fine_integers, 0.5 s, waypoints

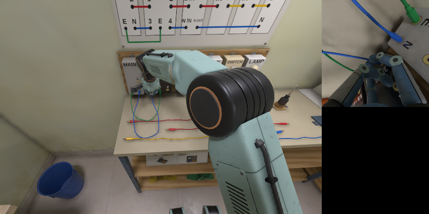R 636 225 78, 40 -1 -92, 92 0 40, 21, tips 0 28 100, 7 -11 136, -8 -11 136. Base. Camera 72 205 535, 70 -4 -71, -6 -100 0
63587,22483,7798,19935,19911,4071,2093,0,2820,10032,746,-1114,13649,-768,-1145,13649,0,0,0

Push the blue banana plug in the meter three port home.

64766,22429,7711,19898,19858,4168,594,0,2818,10100,-798,-187,13194,814,-199,13201,32,2,-3
